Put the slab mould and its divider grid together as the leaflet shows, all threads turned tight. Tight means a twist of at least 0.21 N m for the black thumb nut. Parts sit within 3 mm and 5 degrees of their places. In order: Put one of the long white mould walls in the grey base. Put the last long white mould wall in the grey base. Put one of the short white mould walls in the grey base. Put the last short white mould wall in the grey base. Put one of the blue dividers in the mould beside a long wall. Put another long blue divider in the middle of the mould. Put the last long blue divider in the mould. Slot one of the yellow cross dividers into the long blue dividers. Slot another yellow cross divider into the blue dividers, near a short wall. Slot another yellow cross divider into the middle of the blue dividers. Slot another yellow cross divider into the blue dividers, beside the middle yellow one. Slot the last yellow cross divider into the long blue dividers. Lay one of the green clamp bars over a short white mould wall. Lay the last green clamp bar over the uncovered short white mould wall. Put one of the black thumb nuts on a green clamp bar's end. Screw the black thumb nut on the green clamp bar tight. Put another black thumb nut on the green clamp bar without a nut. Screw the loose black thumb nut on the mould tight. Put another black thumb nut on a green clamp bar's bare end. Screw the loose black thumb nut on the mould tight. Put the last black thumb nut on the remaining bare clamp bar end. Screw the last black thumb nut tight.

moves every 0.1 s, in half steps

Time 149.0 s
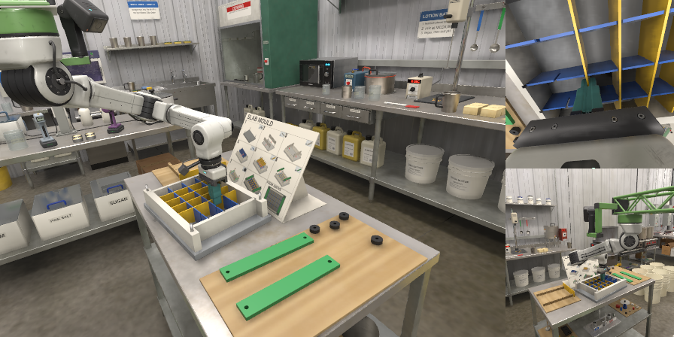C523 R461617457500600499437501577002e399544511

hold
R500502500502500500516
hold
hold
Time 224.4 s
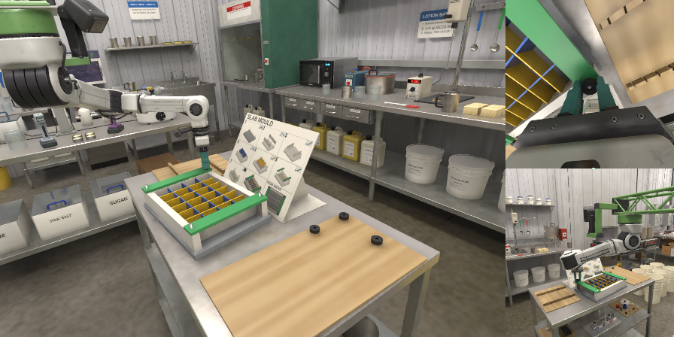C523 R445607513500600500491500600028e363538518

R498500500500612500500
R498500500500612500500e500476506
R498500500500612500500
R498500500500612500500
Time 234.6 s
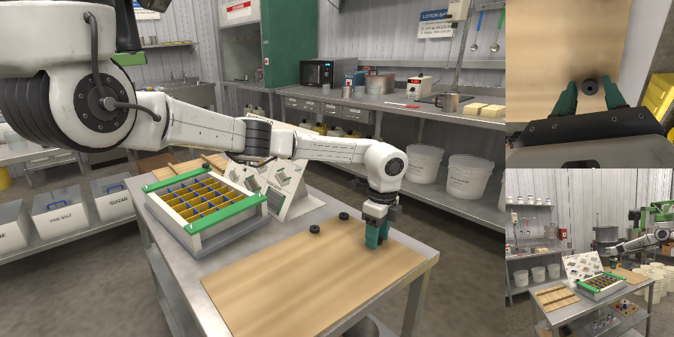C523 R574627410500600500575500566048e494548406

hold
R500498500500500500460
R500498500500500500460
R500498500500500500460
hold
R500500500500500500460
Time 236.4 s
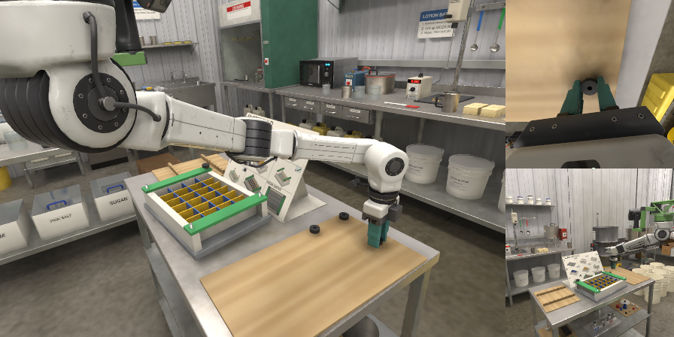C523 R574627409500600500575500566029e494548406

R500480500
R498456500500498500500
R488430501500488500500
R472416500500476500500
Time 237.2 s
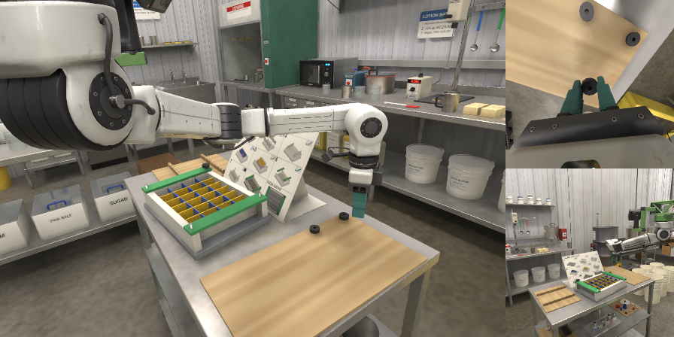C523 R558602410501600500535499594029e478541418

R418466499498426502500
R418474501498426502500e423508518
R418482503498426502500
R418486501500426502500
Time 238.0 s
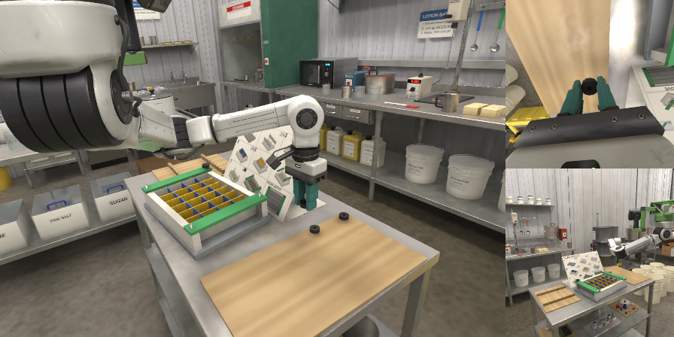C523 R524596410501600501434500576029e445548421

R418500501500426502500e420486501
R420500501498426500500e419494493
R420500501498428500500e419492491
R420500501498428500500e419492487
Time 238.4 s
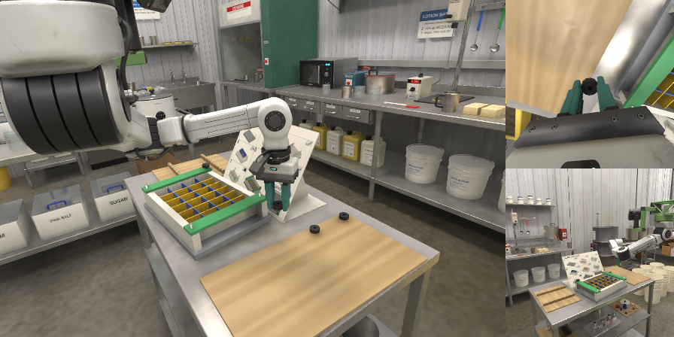C523 R507596410500600500405500531029e427546420

R418498501498428502500e420502477
R420498501498428500500e419498473
R420500501500428500500e419488473
R420500501500428502500e419496467
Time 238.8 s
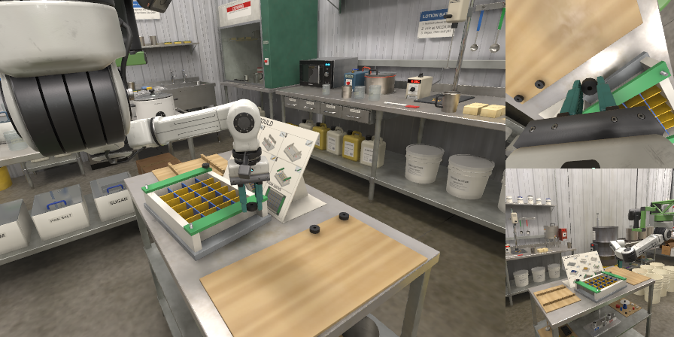C523 R492596410500600500401500485029e409545415

R420500501498428500500e422512452
R420500501500428500500e422500452
R420498501500428500500e422486452
R420498501500428500500e425492444
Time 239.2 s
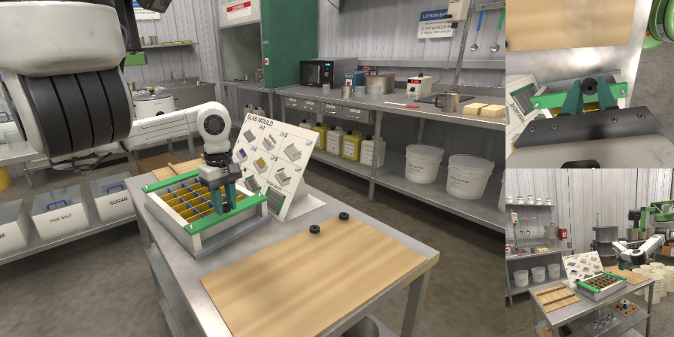C523 R475596410501600500422501437029e392545405

R420500501498428500500e430508434
R422500500498428502500e436514431
R426500500500432502500e444514430
R434500501500440500500e452512434
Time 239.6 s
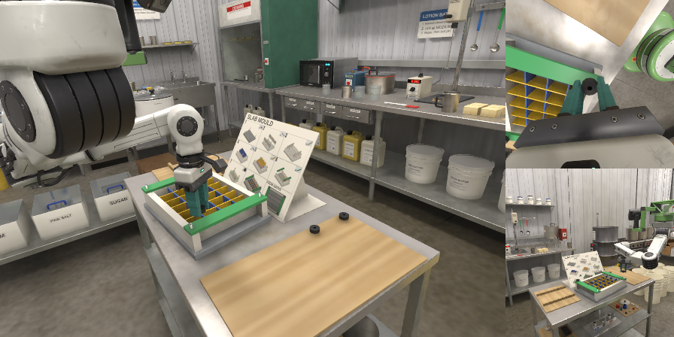C523 R456596411500600500470500405029e379547390

R450500500500456500500
R468498501500472500500
R486498501500486502500
R496500500
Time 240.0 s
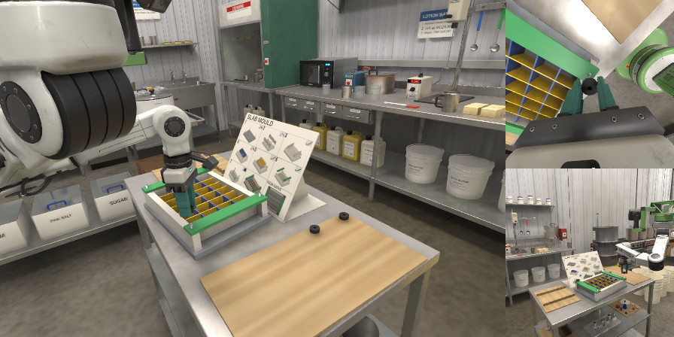C523 R451596411500600500488500401029e374548382

hold
hold
hold
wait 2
R500518500
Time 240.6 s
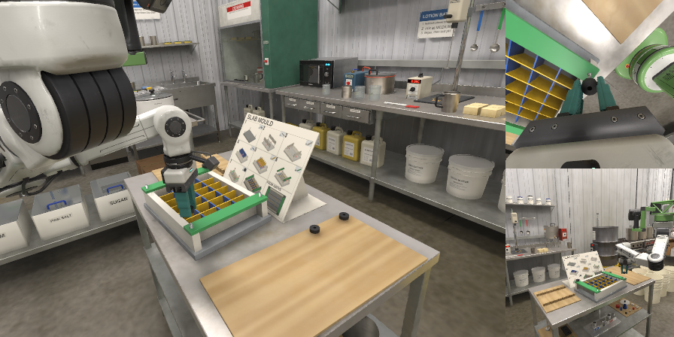C523 R451596411500600500488500401029e374548383

R500536500
R500536498
R500526500
R500518500
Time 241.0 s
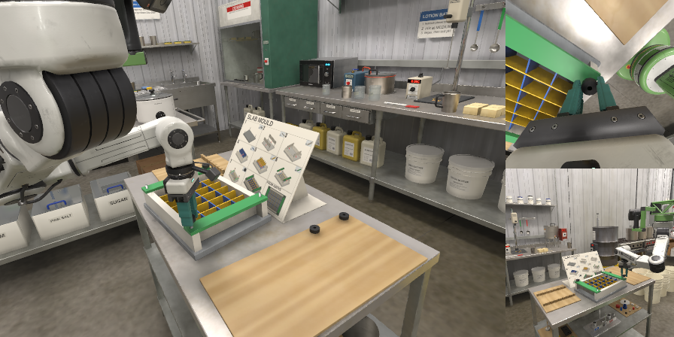C523 R451603411500600500487500401029e374552380

R500514500
R500512500
R500512500
hold
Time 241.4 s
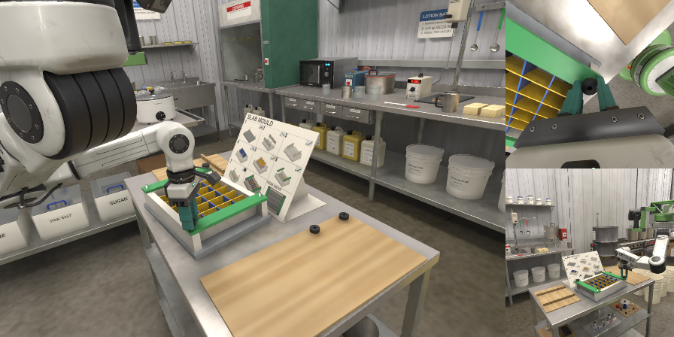C523 R451606411500600500488500401029e374553379

hold
R500502500500546500500e493472513
R500502500500592500500
R500502500500612500500
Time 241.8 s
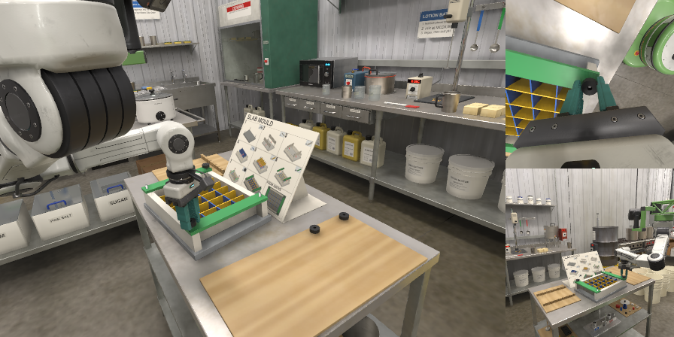C523 R451606411500600500448500414029e373548382

R500502498500614500500e490442529
R500502498500614500500
R500502498500614500500
R500502498500614500500
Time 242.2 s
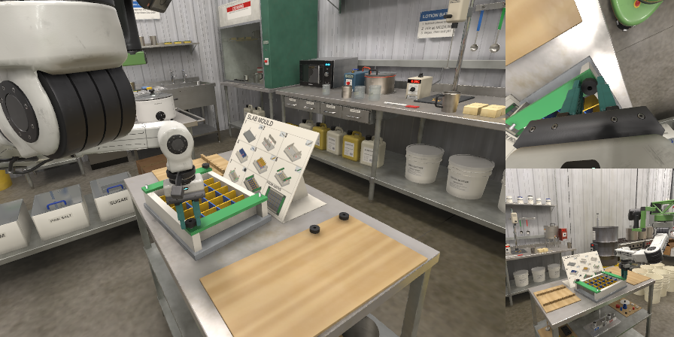C523 R451606411500600500402500480029e372536388

R500502498500614500500e502446526
R500502498500614500500
R500502498500614500500
R500502498500616500500
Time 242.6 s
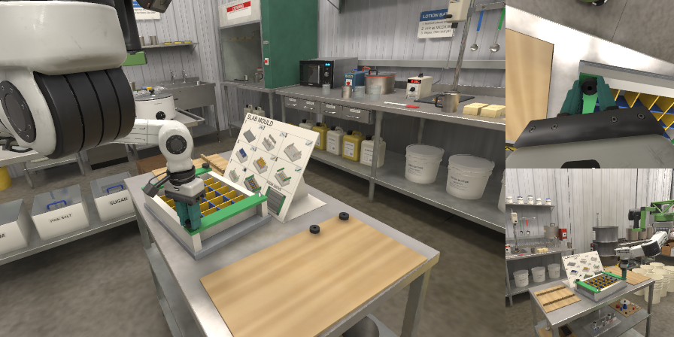C523 R451606411500600500419500559029e373526393

R500500498500614500500
R500500498500614500500e514452523
R500502498500614500500
R500502498500614500500
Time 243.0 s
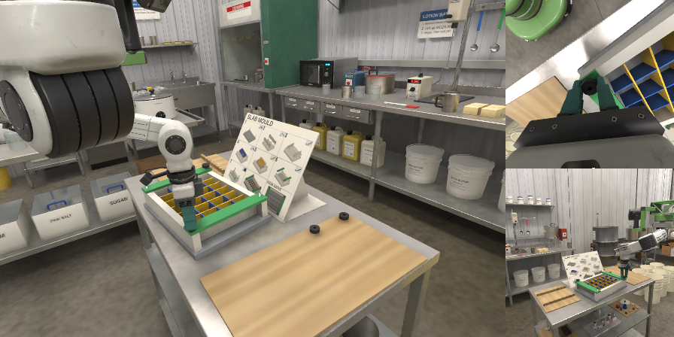C523 R451606411500600500489500599029e375516397

R500502498500614500500
R500502498500614500500
R500502500500612500500
R500502500500612500500e522458520
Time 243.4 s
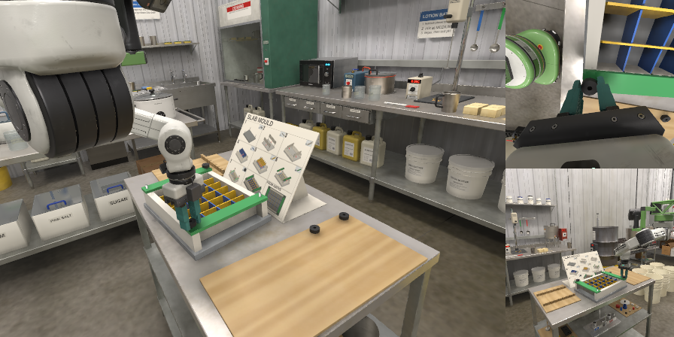C523 R451606411500600500566500575029e378509401

R500502500500614500500
R500502500500614500500
R500502500500612500500
R500502500500612500500
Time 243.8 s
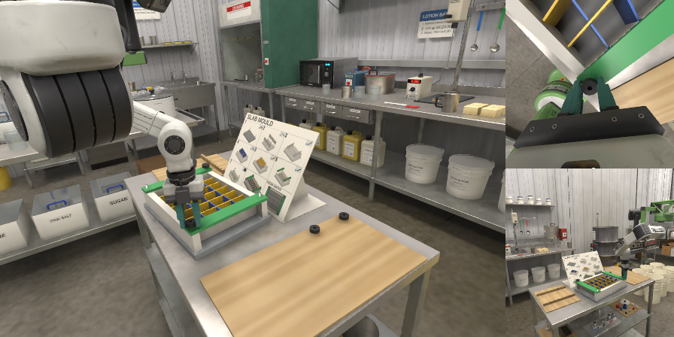C523 R451606411500600500600500503029e382501404

R500502500500614500500
R500502500500614500500
R500500500500606500500e521472512
R500500500500566500500
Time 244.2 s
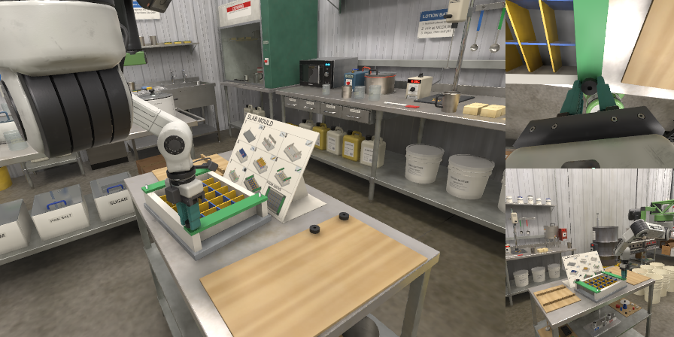C523 R451606411500600500574500432029e387495407

R500500500500526500500
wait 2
R500500500500500500510
R500500500500500500509
hold
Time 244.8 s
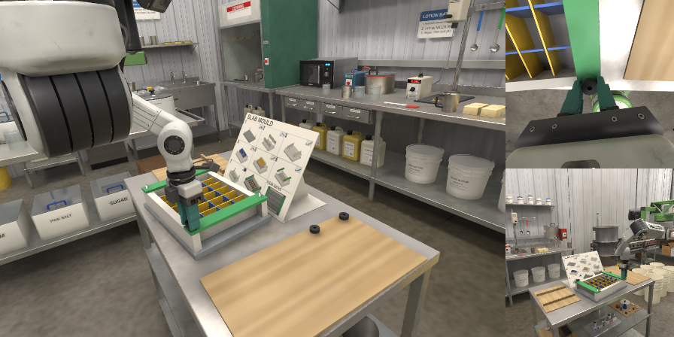C523 R451606411500600500570500429029e387494407

hold
hold
hold
R500500498500492500500
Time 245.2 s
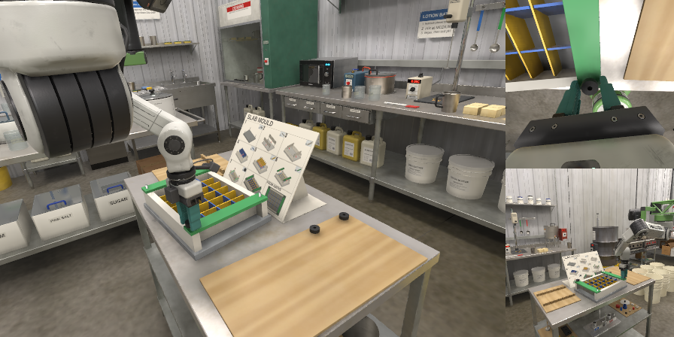C523 R451606411500600500570500429038e387494407

R500500498500454500500
R500500500500414500500
R500500500500394500500
R500500500500390500500
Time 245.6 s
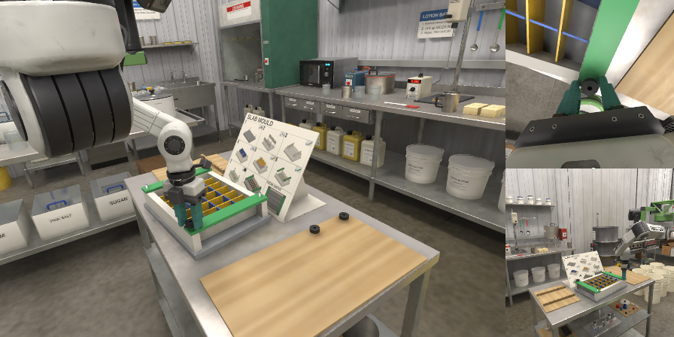C523 R451606411500600500596500473038e384498405

R502498500500390500500e483522489
R500500500500390500500
R500500500500392502500
R500500500500390502500
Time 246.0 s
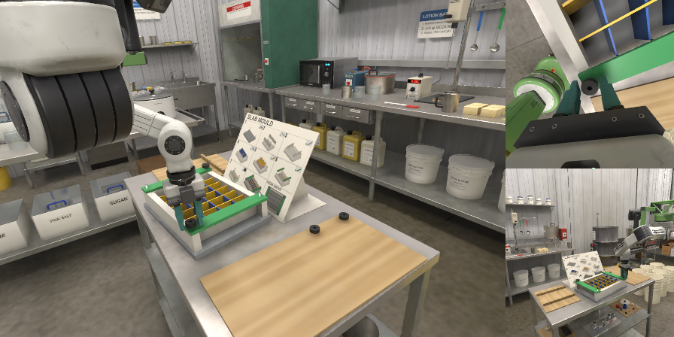C523 R451606411500600500591500542038e381504403

R500498500500390500500
R500500498500390500500
R500500500500390500500
R500500500500390500500
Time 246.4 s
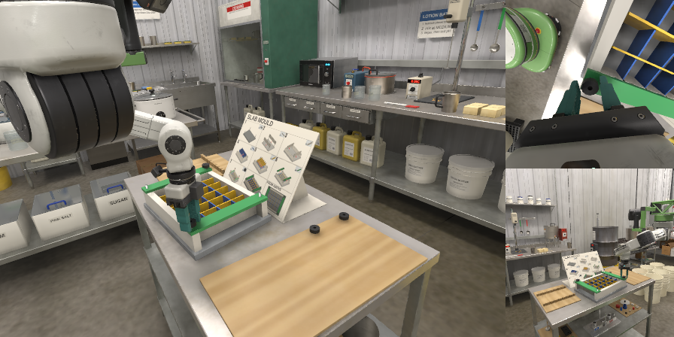C523 R451606411500600500523500597038e377512399

R500500500500390502500e489534487
R500500498500390502500
R500500500500390500500
R500498500500390500500
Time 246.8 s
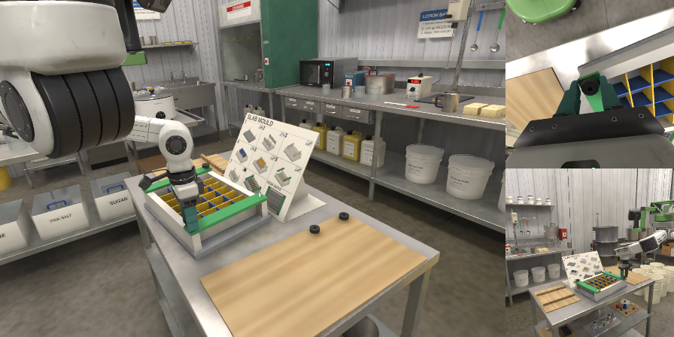C523 R451606411500600500446500584038e374520395

R500498500500392500500e493536483
R500500500500392500500
R500500500500390500500
R500500500500390500500
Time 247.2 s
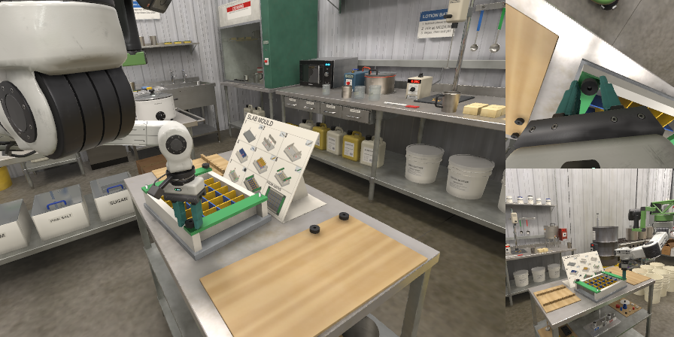C523 R451606411500600500404501530038e372529391

R500500498500390500500
R500500498500390500500e500546478
R502500500500390500500
R500500500500390500500
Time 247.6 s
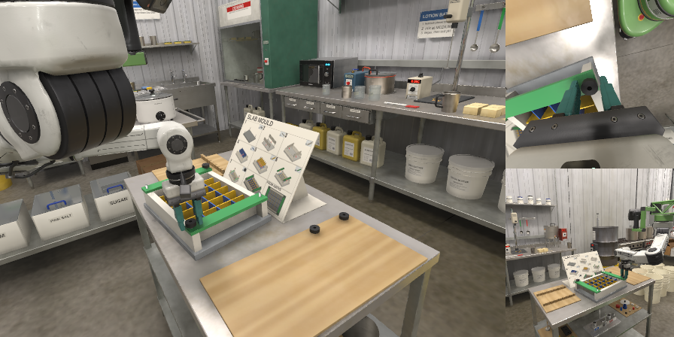C523 R451606411500600500418500443038e372540386

R500498500500390500500
R500498500500398502500e508548477
R500500500500436500500
R500500500500476500500
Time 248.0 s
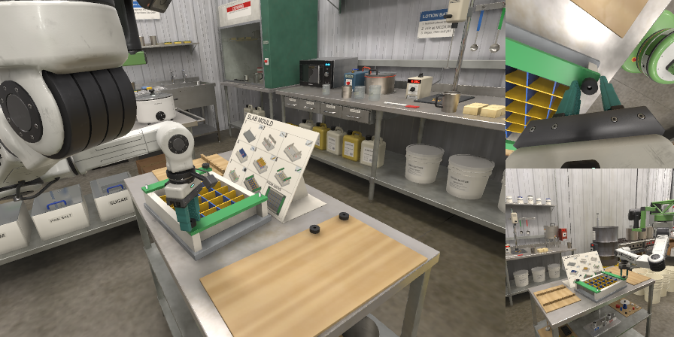C523 R451606411500600500469500405038e373550381

hold
R500500500500500500462
hold
hold
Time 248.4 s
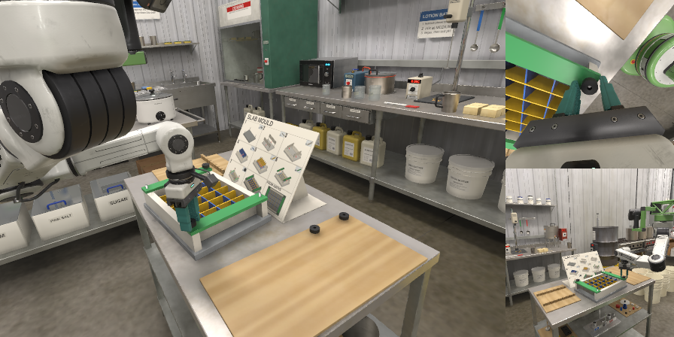C523 R450606411500600500474500403038e373550380

hold
hold
hold
R500498498500508500500
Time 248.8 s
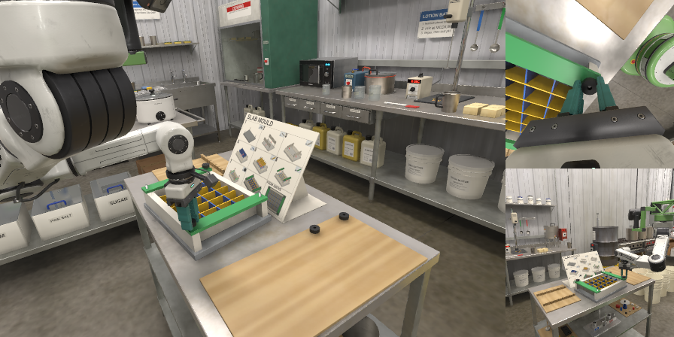C523 R450606411500600500474500403028e373550380

R500498498500546500500
R500498498500586500500e494454525
R500500498500606500500
R500500498500610500500
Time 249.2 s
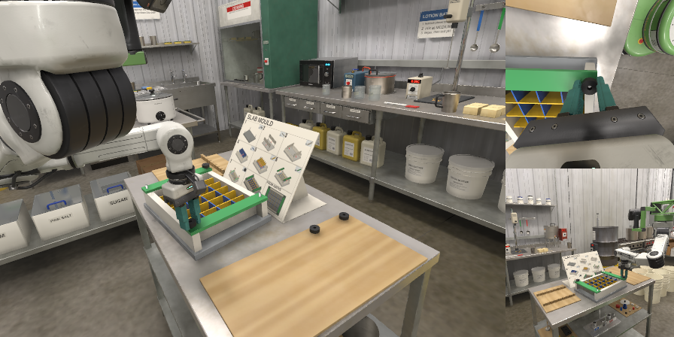C523 R451606411501600500430500429028e372543384

R500500498500612500500e500444530
R500500498500612500500
R500500498500612500500
R500498498500612500500
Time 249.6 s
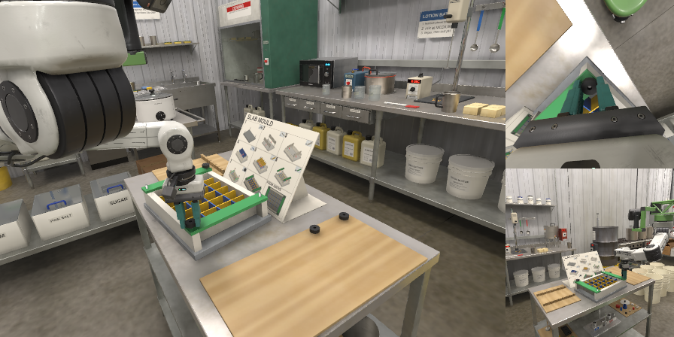C523 R451606411500600500400500501028e372532390

R500498498500612500500e504448524
R500500498500610500500
R500500498500610500500
R498500498500612500500e510452521
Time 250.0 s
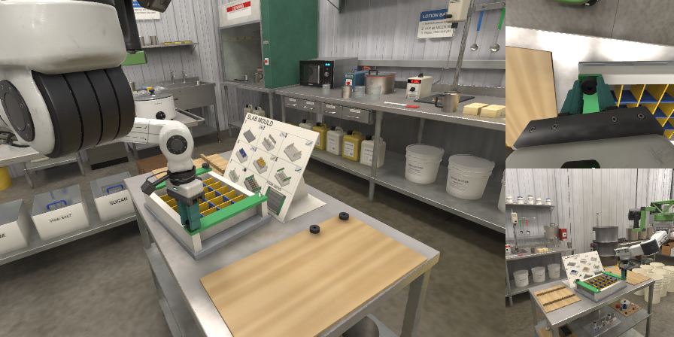C523 R451606411500600500431500573028e374522395

R498500498500612500500
R498500498500610500500
R498500498500610500500
R498500498500612500500
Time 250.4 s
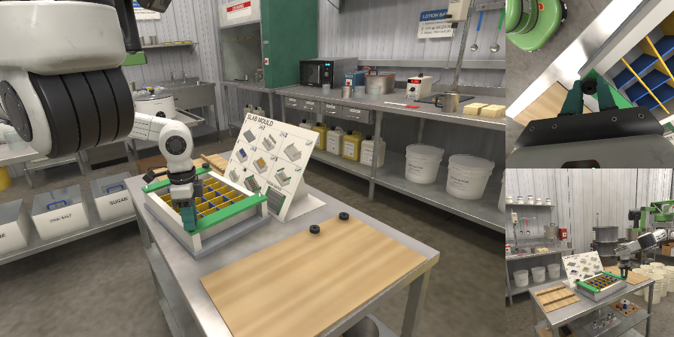C523 R451606411500600500505500600028e376514399

R498500498500612500500
R498498500500612500500e520456518
R498498500500610502500
R498500500500610502500
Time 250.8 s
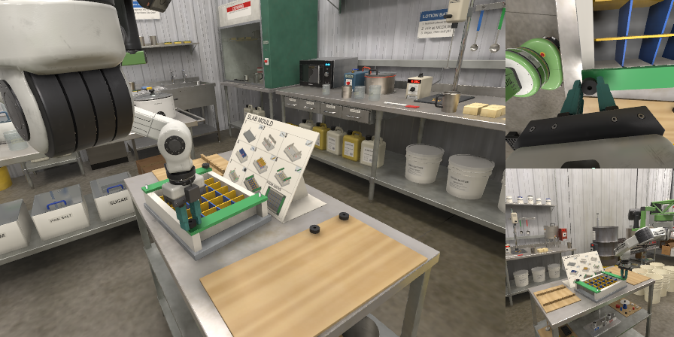C523 R451606411500600500576500565028e380505402

R498500500500610500500
R498500500500610500500
R498500500500610502500
R500500500500610500500
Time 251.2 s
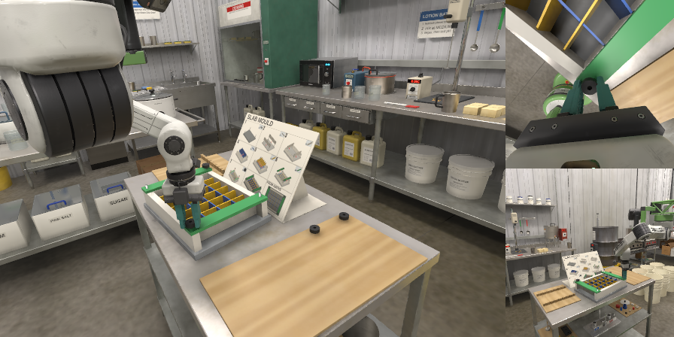C523 R451606411500600500600500491028e384499405

R500500500500610500500
R500500500500604500500
R500498500500566500500
hold
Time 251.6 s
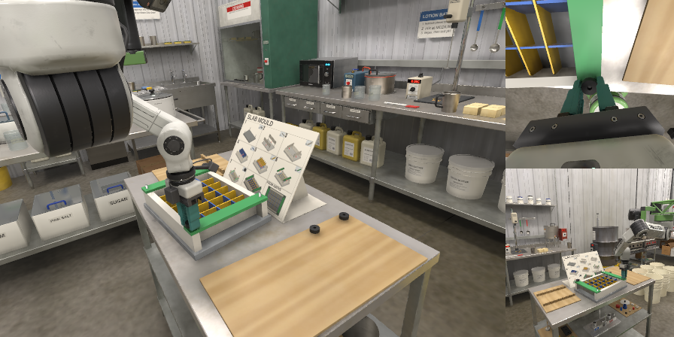C523 R451606411500600500572500430027e387495407

R500498500500504500500
hold
hold
R500498500500500500510
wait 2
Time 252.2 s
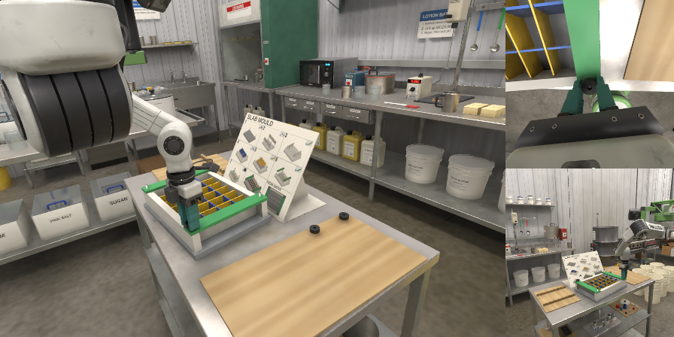C523 R451606411500600500570500429031e387495407

hold
R500500500
hold
R500500500500476500500e500500500
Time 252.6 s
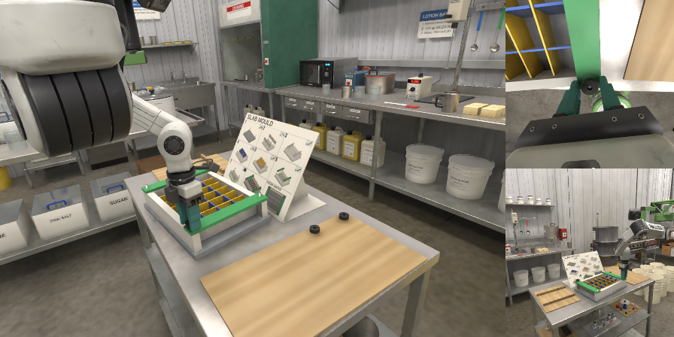C523 R451606411500600500570500429037e387495407

R500500500500434500500
R500500500500402500500
R500500498500392500500
R500500498500390500500
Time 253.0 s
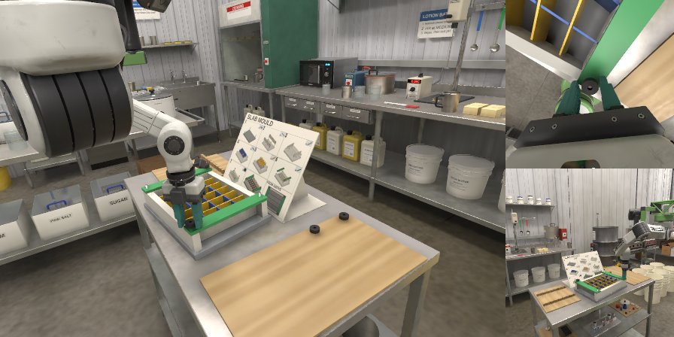C523 R450606411500600500598500482037e384499405

R500498500500390500500
R500498500500390502500e487526491
R500500500500390502500
R500500500500390500500
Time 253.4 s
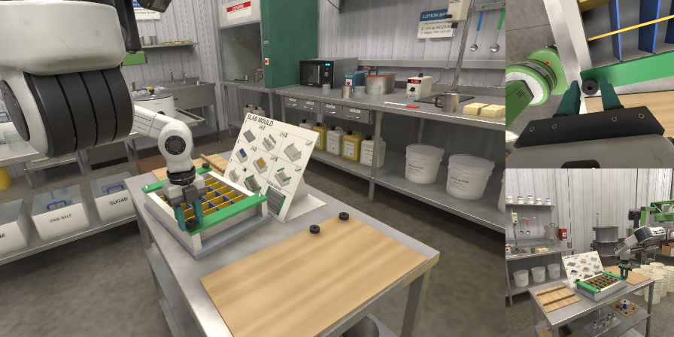C523 R451606411500600500575500567037e380505403

R500500500500390500500
R500500500500390500500
R500500500500390500500e489534485
R500500500500390500500
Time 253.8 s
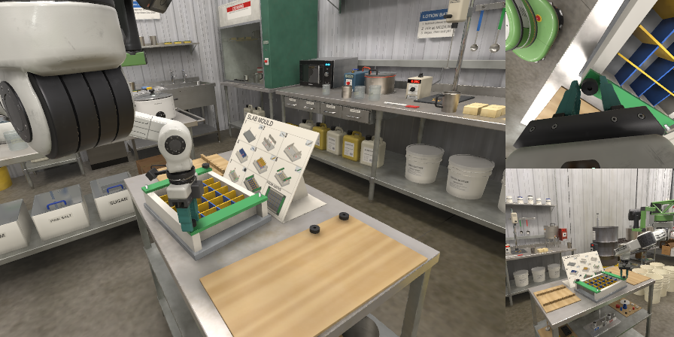C523 R450606411500600500503500600037e376513399

R500500498500392500500
R500498500500390502500
R500500500500390502500
R500500500500390500500e490538481
